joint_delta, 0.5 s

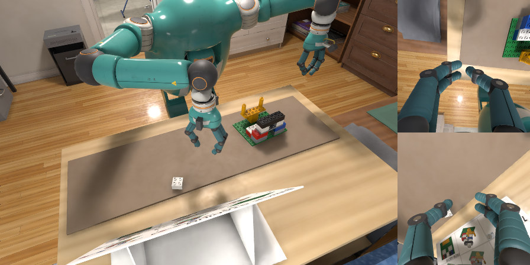R joints 114 64 -74 93 98 -91 11, 556 -182 903, 1 1 -100, 72 70 2, 42, tips 0 -30 146, 12 29 147, -12 29 147. L joints 90 96 -46 123 -74 96 -38, 415 312 941, 1 -1 -100, 0 -100 1, 7, tips 0 12 145, 12 -11 147, -12 -12 147. Torso joints 377. Base. Camera 1004 -380 1436, -67 26 -70, 41 91 -5

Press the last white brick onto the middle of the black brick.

R420587499462477540197499t500500500i500500500m500500500 L496499497500497497499501i500499500m500500500 T502 B500500500
